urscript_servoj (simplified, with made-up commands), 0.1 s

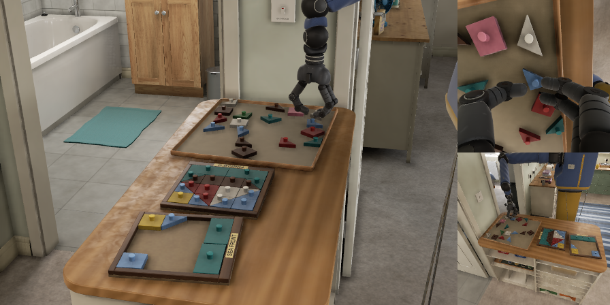R joints 100 89 -124 113 -68 -10 -46, 475 -664 48, 1 0 -100, -93 37 -1, 22, tips 0 -23 159, 15 22 160, -15 22 160. Torso joints 843. Base. Camera 439 1244 777, 15 -90 -42, -99 -16 -2
servoj([1.7496, 1.5467, -2.1640, 1.9657, -1.1870, -0.1670, -0.8019])
rq_move(218)
set_thumb([0.000, -0.023, 0.159])
set_index([0.015, 0.022, 0.160])
set_middle([-0.015, 0.022, 0.160])
set_torso([0.843])
set_base([0.000, 0.000, 0.0000])

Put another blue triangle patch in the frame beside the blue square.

servoj([1.7606, 1.5526, -2.1541, 1.9735, -1.2082, -0.1627, -0.7970])
rq_move(229)
set_thumb([0.000, -0.019, 0.159])
set_index([0.015, 0.017, 0.160])
set_middle([-0.015, 0.017, 0.160])
set_torso([0.830])
set_base([0.000, 0.000, 0.0001])
